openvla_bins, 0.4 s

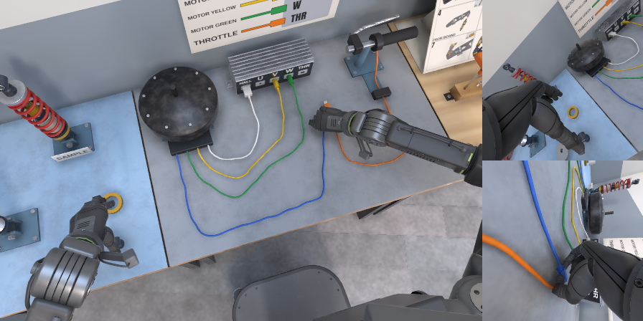R 232 -116 987, 5 -30 95, -100 -2 5, 3, tips 15 27 90, 15 49 92, 5 37 56, -8 34 50, -18 33 46. L -251 131 678, 3 34 94, 28 90 -33, 81, tips 13 10 103, 18 -89 104, 3 -90 105, -11 -90 102, -24 -88 86. Base. Camera 1678, -3 -34 -94

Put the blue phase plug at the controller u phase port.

126 117 105 126 124 120 0 129 127 129 128 128 128 128 129 127 128 129 127 128 129 127 128 128 128 128 128 128 255 128 128 128 128 128 128 128 128 128 128 128 128 128 128 128 128 128 128
